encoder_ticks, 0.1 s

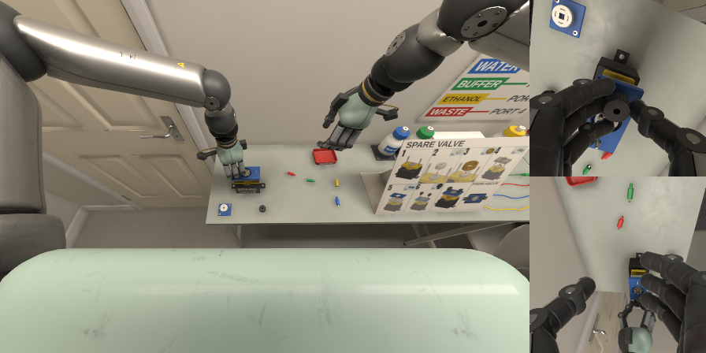R joints 105 55 -83 128 -84 12 -14, 468 -177 314, 20 24 -95, -98 3 -19, 44, tips 0 -32 145, 23 30 146, 0 30 146, -23 30 146. L joints 107 25 -118 113 -65 6 12, 463 107 141, 0 0 -100, 96 28 0, 22, tips 0 19 145, 23 -12 144, 0 -20 147, -23 -10 144. Torso joints 870. Base. Head 0 60. Camera 123 -2 679, 50 0 -87, 0 -100 0
3247,2673,1108,3500,1097,2182,1892,44,0,-32,145,23,30,146,0,30,146,-23,30,146,3271,2331,700,3337,1311,2119,2190,22,0,19,145,23,-12,144,0,-20,147,-23,-10,144,870,0,0,2048,2048,2732

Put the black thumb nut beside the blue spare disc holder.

3248,2673,1108,3501,1097,2183,1893,45,0,-32,145,23,31,147,0,31,147,-23,31,147,3244,2347,737,3338,1275,2106,2487,7,0,11,141,23,-14,145,0,-9,144,-23,-12,144,870,0,0,2048,2047,2730
